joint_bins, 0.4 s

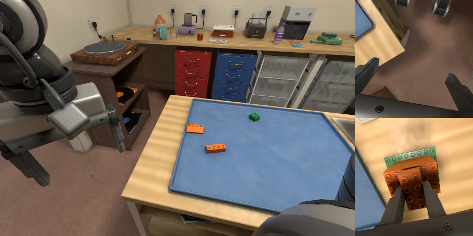R joints 74 131 -95 56 -71 82 -27, -81 -741 899, 0 1 -100, -77 -64 0, 30. L joints 98 13 -76 105 -78 103 -86, 342 -9 997, 0 0 -100, 0 100 0, 110. Torso joints 339. Base. Camera 112 -47 1224, 65 -43 -62, -55 -84 0

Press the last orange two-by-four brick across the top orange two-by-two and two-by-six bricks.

132 129 122 133 127 123 132 0 128 128 128 128 128 128 128 255 128 128 128 128
